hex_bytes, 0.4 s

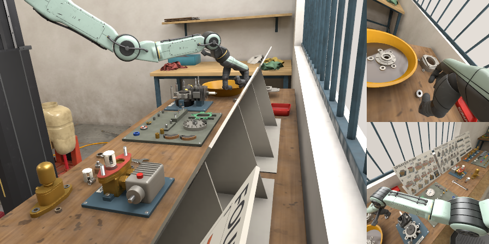R 219 303 1312, 2 100 1, 93 -2 36, 20, tips 22 29 129, 23 84 131, 8 52 90, -13 49 79. Base. Camera 363, -2 32 95, 100 7 0

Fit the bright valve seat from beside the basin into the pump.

7F87F68AF800800800D2B800800800800800800800800800800800800800800800
